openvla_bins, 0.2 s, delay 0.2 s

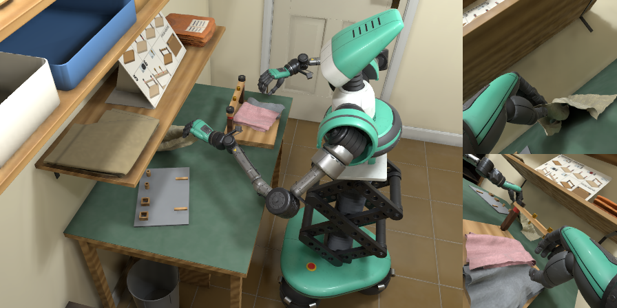R 163 -288 2042, -52 78 36, -73 -18 -66, 29, tips 15 25 124, 21 69 125, 4 69 125, -12 70 122, -27 71 109. L -171 -89 1812, -62 21 75, 54 81 22, 0, tips 14 -38 125, 20 -51 126, 4 -47 126, -13 -47 122, -28 -49 109. Base. Camera 1286, 0 -74 -67

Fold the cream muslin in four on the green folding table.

128 128 128 128 128 128 78 128 128 128 128 128 128 128 128 128 128 128 128 128 128 128 141 129 119 127 128 127 0 128 128 128 128 128 128 128 128 128 128 128 128 128 128 128 128 128 128
